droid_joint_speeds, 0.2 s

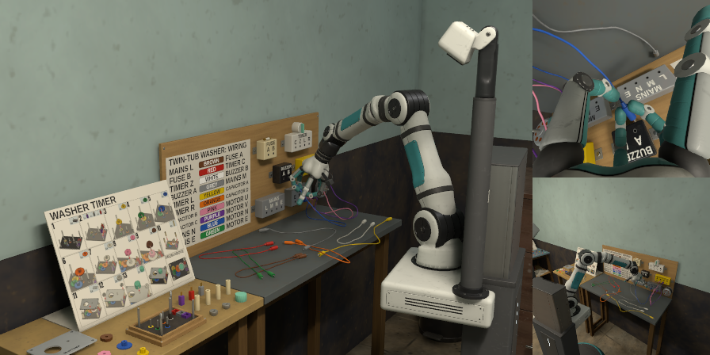R joints 38 21 95 27 43 -55, 617 -331 136, 50 1 -87, 87 1 50, 19, tips 0 -17 132, 113 -37 129, 11 13 133, -11 14 133, -109 -35 133. Torso joints 528. Base. Camera -268 1811 721, 42 -88 -22, -90 -43 0

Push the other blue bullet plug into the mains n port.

[-0.17, 0.18, -0.06, -0.11, -0.55, 0.75, 0.97, 0.000, 0.000, 0.000, 0.000, 0.000, 0.000, 0.000, 0.000, 0.000, 0.004, 0.003, -0.006, 0.000, 0.000, 0.000, 0.000, 0.000, 0.000, 0.00]
